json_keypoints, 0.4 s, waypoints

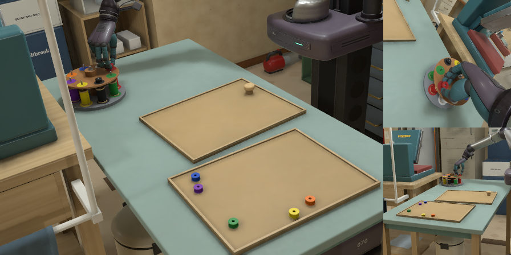R 606 -323 881, 0 0 -100, 80 60 0, 14, tips 15 32 124, 23 62 125, 7 61 124, -11 43 56, -22 41 51. Base. Camera 1058 1156 1501, -38 -77 -51, -87 49 -10
{"arm": {"points": [605.8, -322.8, 1000.8, 591.8, -332.9, 880.8, 619.4, -312.3, 880.8], "thumb": [15.0, 32.1, 124.0], "index": [23.4, 61.5, 125.0], "middle": [6.6, 61.4, 124.5], "ring": [-10.5, 42.9, 55.8], "little": [-22.0, 41.5, 51.2]}, "base": [0.0, 0.0, 0.000]}

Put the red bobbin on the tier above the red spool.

{"arm": {"points": [605.5, -323.4, 1011.1, 597.2, -329.3, 891.1, 613.5, -317.2, 891.1], "thumb": [15.5, 43.0, 120.7], "index": [22.4, 56.0, 123.3], "middle": [6.4, 55.8, 122.1], "ring": [-10.7, 43.2, 55.4], "little": [-21.3, 40.6, 51.9]}, "base": [0.0, 0.2, 0.000]}
